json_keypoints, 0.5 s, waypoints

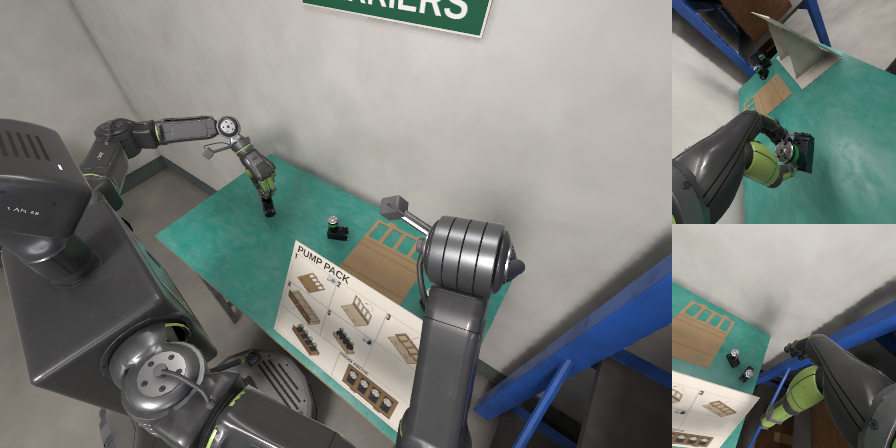R 448 -399 1237, 0 0 -100, 100 0 0, 96, tips 15 -12 123, 21 106 124, 4 106 125, -13 107 122, -28 104 102. L 459 277 973, 0 -1 -100, -14 99 -1, 25, tips 15 -26 124, 24 -67 125, 7 -66 125, -10 -41 58, -21 -40 53. Base. Camera 152 -463 1675, 41 50 -76, 74 -68 -5
{"right": {"points": [447.8, -399.1, 1357.2, 389.5, -399.0, 1237.3, 505.5, -399.0, 1237.1], "thumb": [15.1, -12.0, 123.1], "index": [21.1, 105.6, 124.2], "middle": [3.9, 106.3, 125.3], "ring": [-12.6, 106.7, 121.6], "little": [-28.2, 104.3, 102.2]}, "left": {"points": [458.3, 277.8, 1092.8, 455.7, 299.4, 972.6, 462.0, 254.4, 973.0], "thumb": [14.9, -26.0, 124.0], "index": [24.4, -66.6, 125.1], "middle": [6.5, -66.3, 124.9], "ring": [-9.7, -40.8, 57.8], "little": [-21.3, -40.2, 52.7]}, "base": [0.0, 0.0, 0.000]}

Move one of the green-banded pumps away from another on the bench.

{"right": {"points": [447.3, -398.8, 1357.6, 389.2, -398.7, 1237.7, 505.2, -398.8, 1237.6]}, "left": {"points": [419.8, 392.7, 1096.8, 423.3, 406.9, 976.8, 416.0, 377.0, 976.9], "thumb": [17.2, -49.1, 116.9], "index": [22.3, -54.2, 121.2], "middle": [6.1, -55.6, 120.7], "ring": [-10.6, -43.4, 55.6], "little": [-21.3, -41.1, 50.8]}}
